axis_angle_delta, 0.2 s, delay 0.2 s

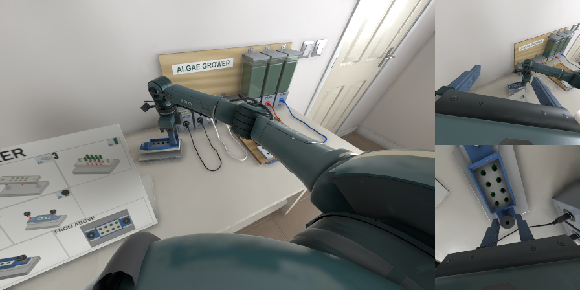R 594 -79 933, 0 -1 -100, 91 -42 1, 36. L 413 173 1360, 82 -46 -35, -56 -79 -26, 110. Base. Head -26 43. Camera 103 -36 1328, 65 -32 -69, -44 -90 0

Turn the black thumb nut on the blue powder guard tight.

right position: 0.0 0.0 0.0; rotation: 0.01 0.02 1.00 16.7; gripper: 2.7
left position: 0.0 0.0 0.0
base: 0.0 0.0 0.0
